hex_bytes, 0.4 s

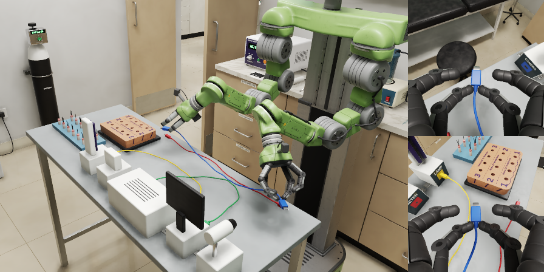R -119 650 1310, -67 70 26, 35 -1 94, 44, tips 18 -30 131, 18 30 131, -18 11 144, -18 -11 144. L 245 650 866, 15 70 -70, -98 0 -21, 44, tips 18 30 130, 18 -30 130, -18 -11 144, -18 11 144. Base. Camera 799, 1 47 88, 100 -3 0

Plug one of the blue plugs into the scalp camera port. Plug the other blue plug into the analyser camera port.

75739E641B3E8064E4A648008008008008008008008008008008008009DD9A28EA505807AD8A6E800800800800800800800800800800800800800800800
